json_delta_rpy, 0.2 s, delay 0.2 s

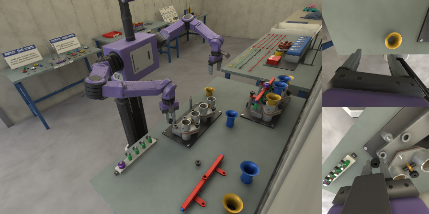R 465 -192 117, 0 0 -100, 58 82 0, 26. L 468 380 169, 0 0 -100, -27 -96 0, 78. Base. Camera 953 -807 781, -54 60 -59, 79 61 -10

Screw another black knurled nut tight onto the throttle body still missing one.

{"right": {"position": {"x": 20.6, "y": 16.9, "z": 0.4}, "rotation": {"roll": 0.2, "pitch": 0.0, "yaw": 12.4}, "grip": 0.00}}
